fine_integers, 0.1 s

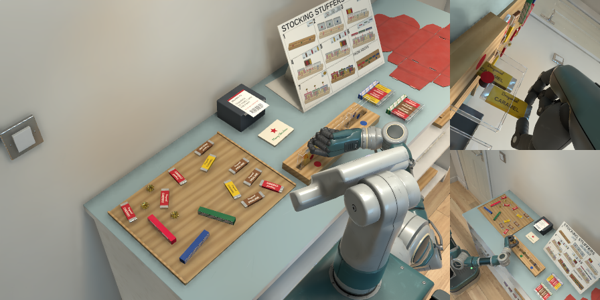R 455 -489 112, 99 -1 -15, 1 100 -2, 10, tips 17 30 106, 18 64 108, 6 45 65, -10 42 57, -22 42 52. Base. Camera -89 419 1149, 48 -49 -73, -72 -69 -2
45536,-48903,11225,-116,17252,-235,965,1736,2954,10633,1793,6372,10777,630,4466,6465,-974,4231,5727,-2189,4154,5194,0,0,0

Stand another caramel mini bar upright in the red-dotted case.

45545,-48697,9792,-117,17274,-245,617,1773,3062,10530,1862,5960,10584,632,4464,6425,-981,4270,5713,-2161,4154,5209,2,-1,0
